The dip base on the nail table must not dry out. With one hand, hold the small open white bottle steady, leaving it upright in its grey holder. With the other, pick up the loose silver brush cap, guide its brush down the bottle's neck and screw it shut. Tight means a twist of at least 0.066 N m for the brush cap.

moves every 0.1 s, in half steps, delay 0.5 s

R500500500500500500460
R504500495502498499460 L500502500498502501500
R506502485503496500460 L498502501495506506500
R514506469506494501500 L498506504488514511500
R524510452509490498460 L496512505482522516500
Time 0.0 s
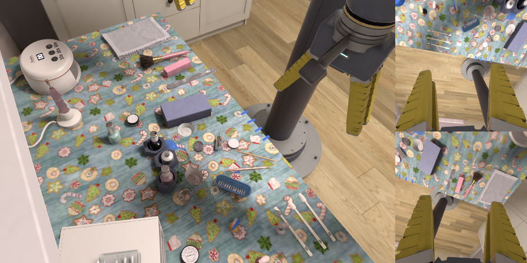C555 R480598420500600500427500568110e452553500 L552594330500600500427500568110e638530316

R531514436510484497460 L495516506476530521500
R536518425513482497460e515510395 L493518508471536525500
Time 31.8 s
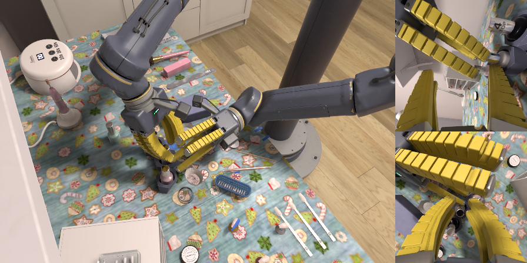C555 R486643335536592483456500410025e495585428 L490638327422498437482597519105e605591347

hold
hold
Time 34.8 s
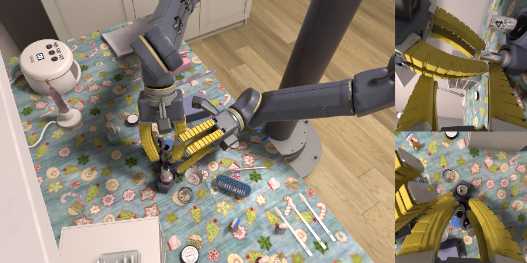C555 R482644333503592461400500494027e495599441 L489638326423497436482597518105e605591347

R499422516 L499478496
R499426516 L504470495
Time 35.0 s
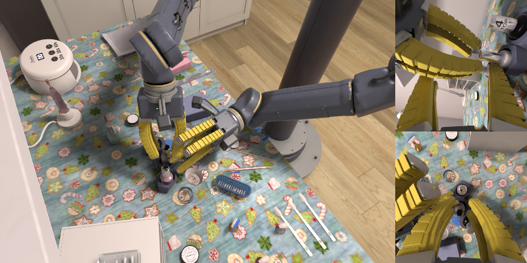C555 R482641333502592461400500494027e494598441 L489638326423498436482597518105e605591347

R498438514 L509466498e510476477
R500456510 L524464505
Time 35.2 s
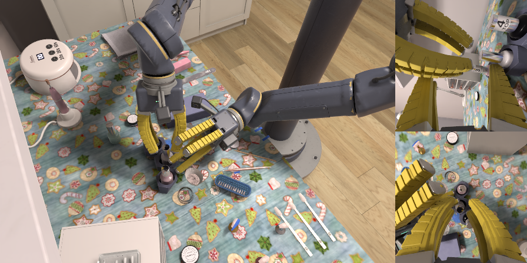C555 R482636334502592461400500494028e493597441 L489637326423498437483597518108e605590347

R499472506 L538464516
R501486502 L551464527
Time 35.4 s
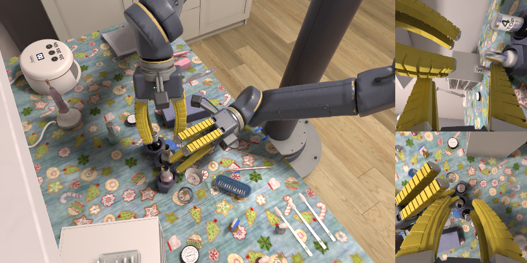C555 R482625336502592461400500494045e489594442 L489634325423499437484597519110e605588345

L553464530e546494475
L542474526
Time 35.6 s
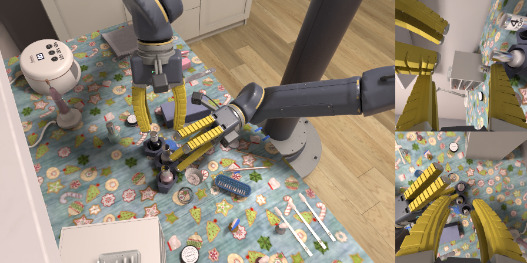C555 R482618338502592461400500494045e486591443 L490631325422500437484597519110e607586342

L528484517
L513494507
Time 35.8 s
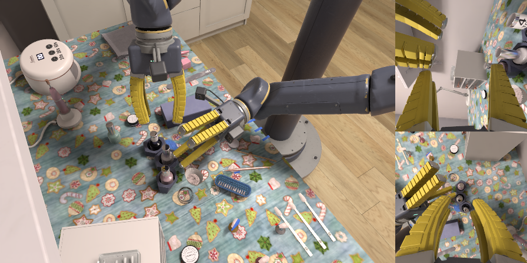C555 R482616339502592461400500494045e485590443 L493628326422500437485597519110e608585341

hold
hold
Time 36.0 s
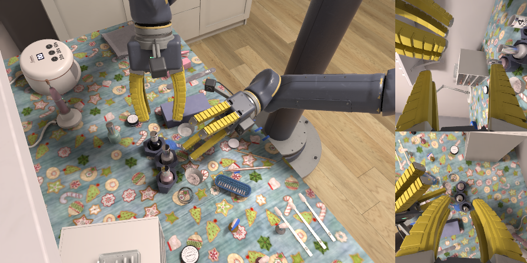C555 R482614339502592461400500494045e485589443 L498624329422500437485597519110e614584338

hold
L500500500
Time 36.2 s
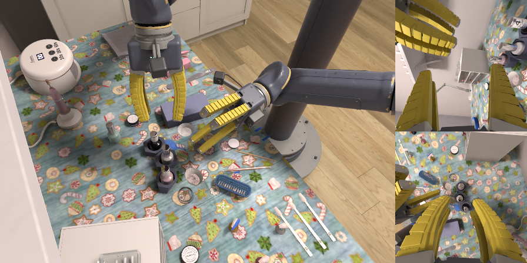C555 R482614339502592461400500494045e485589443 L502621332422500437485597519110e618584335

hold
hold
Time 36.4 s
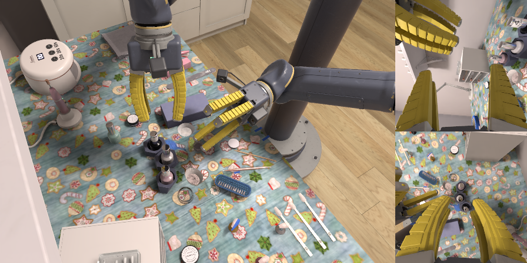C555 R482614339502592461400500494045e485590443 L504621332422500437485597519110e619584335

hold
R500498500
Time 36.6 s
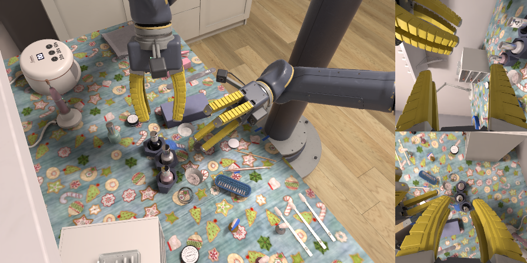C555 R482614339502592461400500494045e485590443 L504621332422500437485597519110e619584335

hold
R500500500
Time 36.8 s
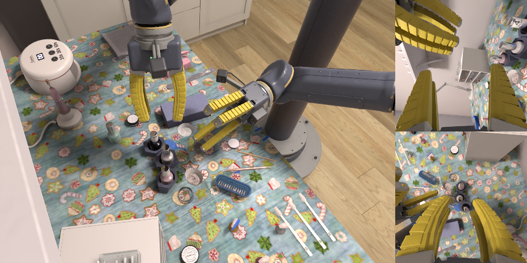C555 R482614339502592461400500494045e485590443 L504621332422500437484597519110e619584335

hold
hold
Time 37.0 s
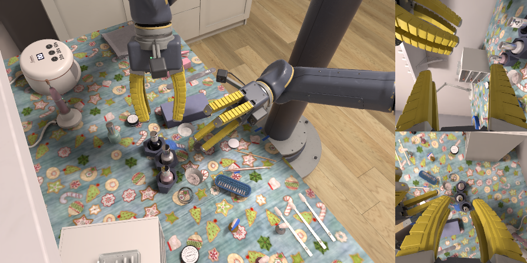C555 R482614339502592461400500494045e485590443 L504621332422500437484597519110e619584335

hold
hold
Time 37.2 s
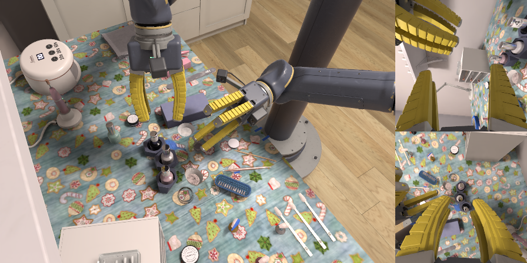C555 R482614339502592461400500494045e485589443 L504621332422500437484597519110e619584335

hold
hold
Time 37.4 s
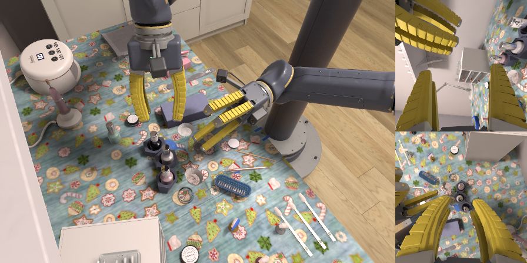C555 R482614339502592461400500494045e485589443 L504621332422500437484597519110e619584335

hold
hold
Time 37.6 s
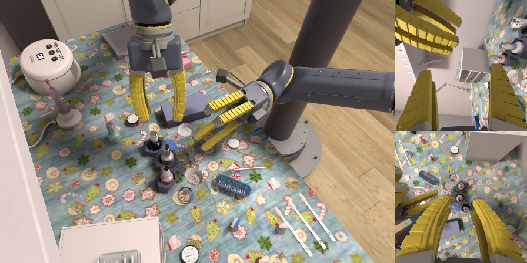C555 R482614339502592461400500494045e485589443 L504621332422500437484597519110e619584335

hold
hold
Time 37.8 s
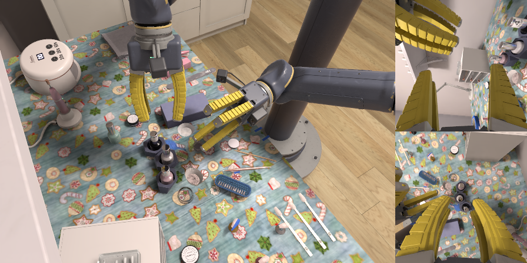C555 R482614339502592461400500494045e485589443 L504621332422500437484597519110e619584335

hold
hold
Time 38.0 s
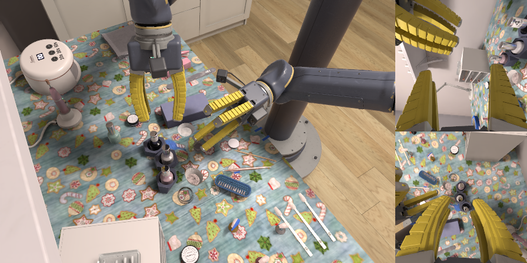C555 R482614339502592461400500494045e485589443 L504621332422500437484597519110e619584335

hold
hold
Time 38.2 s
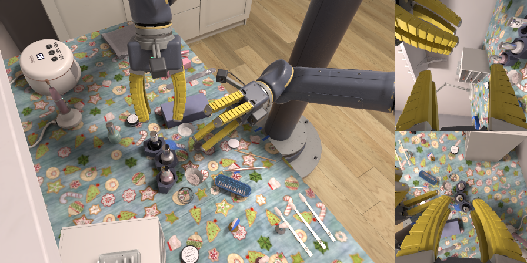C555 R482614339502592461400500494045e485589443 L504621332422500437484597519110e619584335

hold
hold
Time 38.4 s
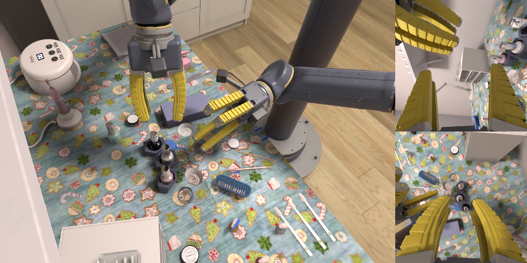C555 R482614339502592461400500494045e485589443 L504621332422500437484597519110e619584335

hold
hold
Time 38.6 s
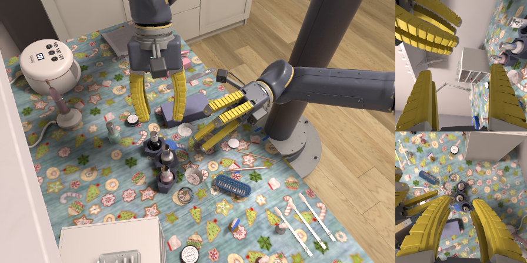C555 R482614339502592461400500494045e485589443 L504621332422500437484597519110e619584335

done
